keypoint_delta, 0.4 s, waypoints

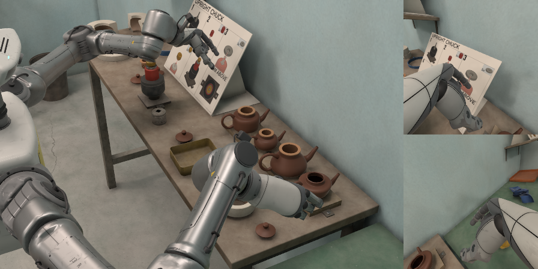R 196 734 835, 45 67 60, 80 -1 -59, 37, tips 13 14 134, 16 87 136, 7 47 80, -11 43 71. L 20 704 1466, 64 76 -11, -14 -2 -99, 48, tips 11 -7 134, 17 -95 136, 7 -47 80, -11 -43 71. Base. Camera 1766, -1 56 83, 100 3 0

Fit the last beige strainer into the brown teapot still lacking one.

R499500501497500502505500496t499500500i500500500m500500500r500500499 L399504599517497520494498531t500500500i500500500m500500500r500500500
